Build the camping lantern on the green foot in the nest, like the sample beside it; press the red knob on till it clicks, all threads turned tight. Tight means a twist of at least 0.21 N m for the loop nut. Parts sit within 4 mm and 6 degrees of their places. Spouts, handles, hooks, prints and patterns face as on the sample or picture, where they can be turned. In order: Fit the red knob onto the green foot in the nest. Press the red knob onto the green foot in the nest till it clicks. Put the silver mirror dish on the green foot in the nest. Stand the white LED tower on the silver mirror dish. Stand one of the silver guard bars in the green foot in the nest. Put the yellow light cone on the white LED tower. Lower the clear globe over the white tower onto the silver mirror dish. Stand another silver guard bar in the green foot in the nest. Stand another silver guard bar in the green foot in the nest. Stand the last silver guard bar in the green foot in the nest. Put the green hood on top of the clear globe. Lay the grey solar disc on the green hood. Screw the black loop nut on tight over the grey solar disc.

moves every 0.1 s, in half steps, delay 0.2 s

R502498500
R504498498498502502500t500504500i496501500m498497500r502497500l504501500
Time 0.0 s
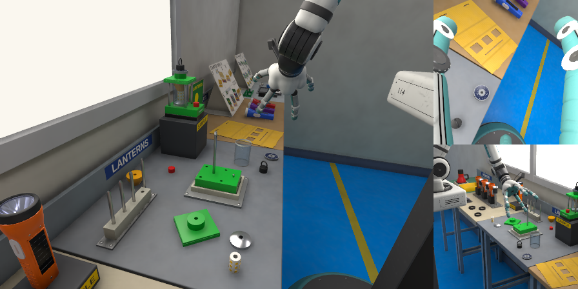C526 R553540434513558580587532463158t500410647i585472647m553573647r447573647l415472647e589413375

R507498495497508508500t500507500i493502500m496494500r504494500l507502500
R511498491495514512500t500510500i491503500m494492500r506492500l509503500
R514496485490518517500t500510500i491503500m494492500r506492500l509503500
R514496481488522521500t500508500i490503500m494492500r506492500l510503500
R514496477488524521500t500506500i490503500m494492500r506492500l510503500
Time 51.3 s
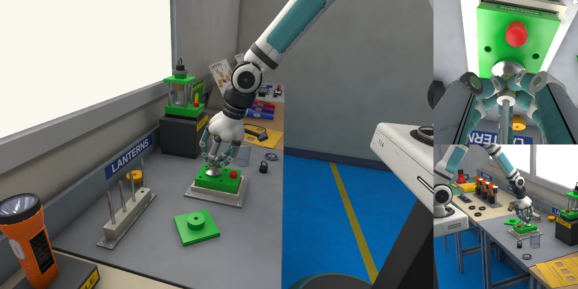C526 R504585399474596509416482449017t500485647i516495647m511514646r490514647l485495647e585447378

Rr500500499
Rt500499499i501500499m501500499r500500499l499500499
R502496500t500499499m501501499r499501499l498500499
R504478500500500502500t500496500i504499500m503503500r498503500l496499500
R504456500500502504500t500497500i503499500m502502500l497499500
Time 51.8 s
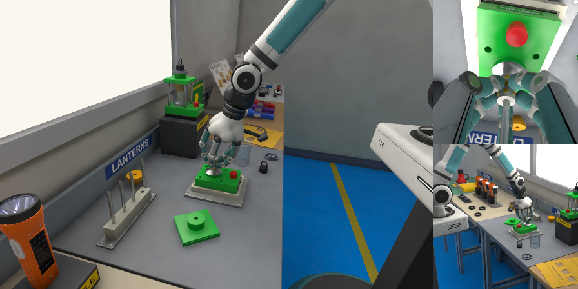C526 R504585399474596509416483449021t500483647i517495647m511516646r488516647l483495647e585447378

R500428500499506508500t500497500i501499500r499501500l499499500
R496408500497508512500m499499500r501499500
R492398497497508514500i499500500
R484396496496510516500
R469400491497508514500t500501499m499499500
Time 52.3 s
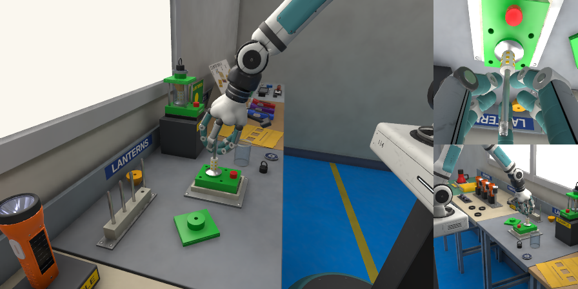C526 R503567398468594509415476453026t500479647i520494647m513517646r487517647l481494646e600440374

R455408487497506512500t500501500
R436428481495504510500r500500499
R418448475493502507500
R404472472494502503500
R401494471496504502500
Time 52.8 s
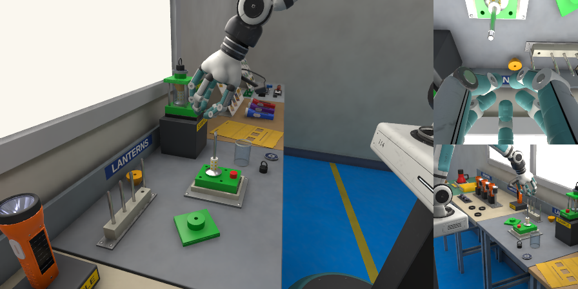C526 R490543394458590508416464459024t500480647i519494647m512516646r488516647l481494646e603439372

R402514471496504502500
R408528472494504503500
R420544475494504503500
R436556481494504499500
R463552490495504489500
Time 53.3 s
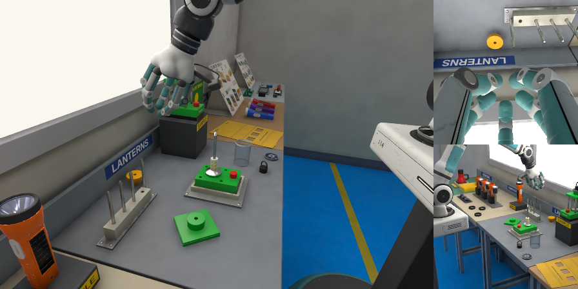C526 R463546385458590505415462464024t500480647i519494647m512516646r488516646l481494646e581450372

R488540497496502477500
R500528502495500469500
R500524502496500465500
R498522504496500465500
R500522502495500467500
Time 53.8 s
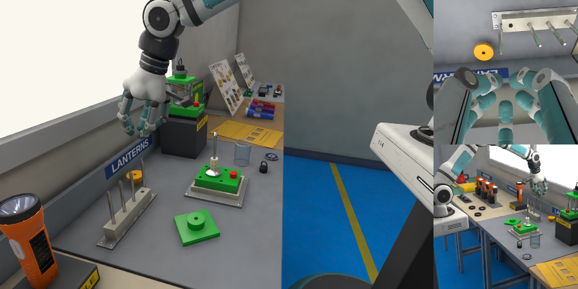C526 R456558383476597502408478468024t500480647i519494647m512516646r488516646l481494646e565464373

R502516502497500475500
R502510502498500484500
hold
R502500500500500498500
hold
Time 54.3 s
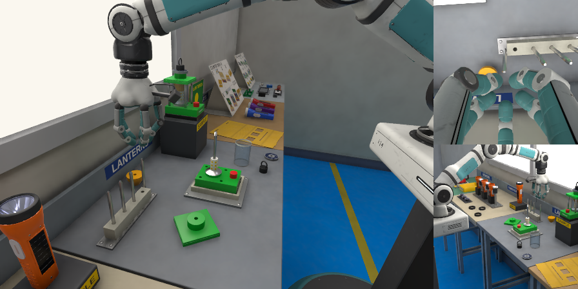C526 R456564383500600499405500468024t500480647i519494647m512516646r488516646l481494646e556477374

hold
R504512504
R504526504
R502538504
R502544502
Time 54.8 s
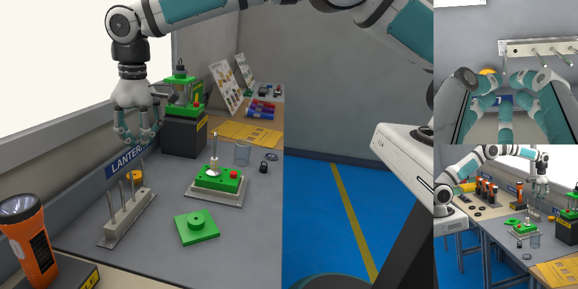C526 R457566383500600500405500468024t500480647i519494647m512516646r488516646l481494646e555478374

R502542502
R502534502
R502524502
R504516502
hold
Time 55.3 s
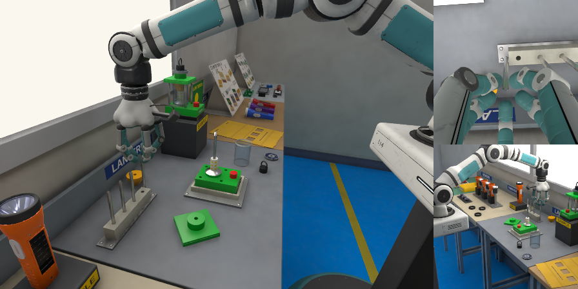C526 R456577383500600500405500468024t500480647i519494647m512516646r488516646l481494646e553482374

R502500500
hold
hold
Rt500502500i498501500m499499500r501499500l501501500
Rt500506500i495502500m497496500r503497500l504502500
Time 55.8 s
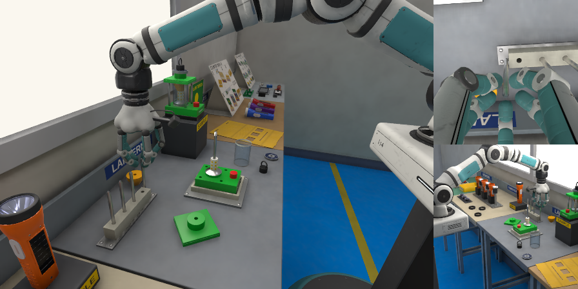C526 R456578383500600500405500468024t500480647i519494647m512516646r488516646l481494646e553482374

Rl504502500
Rt500506500i495502500m497496500r503496500l505501500
Rt500506500i495502500m497496500r502496500l505501500
Rt500506500i495502500m497496500r502496500l505501500
Rt500506500i494502500m497496500r503496500l505502500
Rt500506499i493501499m497495500r503496500l506502500
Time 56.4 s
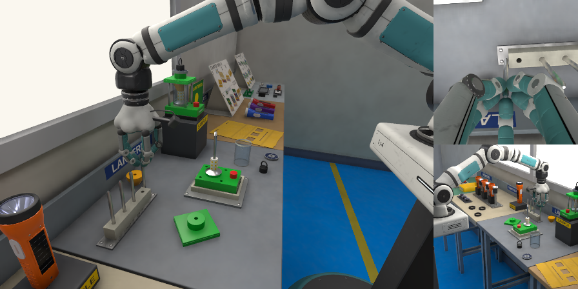C526 R456578383500600500405500468010t500489647i513496647m508511647r491512647l487496647e553482374

Rt500504499i491502501m496494499r503496500l507502499
Rt500503498m499498499r500499499l509502501
Rt500507496i492502494m496494495r503495496l507502496
Rt500510494i489504489m493490492r507491493l511504491
Rt500511494i487503488m492488491r508488492l513505488
